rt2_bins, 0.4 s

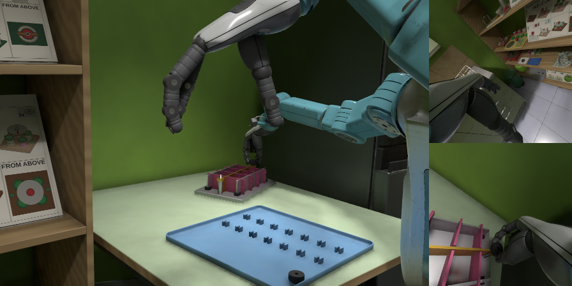R 123 -884 74, 0 0 -100, 13 -99 0, 2, tips 2 35 124, 28 61 126, 6 45 70. L 542 5 337, -1 0 -100, -100 0 1, 96, tips 15 12 123, 21 -106 124, 4 -106 125. Base. Camera 708 470 400, -31 -93 -18, -95 31 3

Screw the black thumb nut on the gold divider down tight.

0 128 128 128 128 128 128 255 129 128 127 127 129 128 128 128 128 128 128 128 128 128 128 0 128 128 128 128 128 128 128 128 128 128 128 128
